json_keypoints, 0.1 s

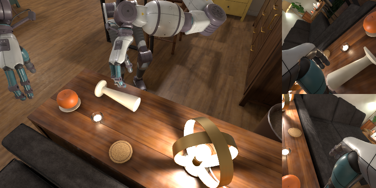R 659 -517 827, 0 0 -100, 100 0 0, 119, tips 21 -14 152, 30 130 154, 6 130 155. L 651 -157 754, 16 20 -97, -80 60 -1, 85, tips 22 -6 153, 30 -111 155, 6 -111 154. Camera 1207 -251 1248, -64 19 -74, 29 96 0
{"right": {"points": [658.7, -516.9, 947.3, 589.1, -517.1, 827.4, 728.1, -517.1, 827.3], "thumb": [21.3, -13.5, 151.9], "index": [30.0, 129.6, 153.6], "middle": [5.7, 130.2, 154.5]}, "left": {"points": [632.2, -180.7, 869.6, 609.0, -125.5, 753.2, 692.7, -188.1, 753.8], "thumb": [21.6, -6.3, 153.4], "index": [29.7, -111.1, 154.5], "middle": [5.9, -111.3, 154.5]}}

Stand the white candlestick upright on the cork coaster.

{"right": {"points": [658.8, -516.8, 947.3, 589.4, -516.8, 827.3, 728.4, -516.8, 827.4]}, "left": {"points": [628.1, -217.3, 845.6, 612.0, -155.4, 730.7, 690.9, -228.4, 730.7], "thumb": [21.7, -3.9, 153.1], "index": [29.7, -112.1, 154.2], "middle": [6.0, -112.1, 154.5]}}
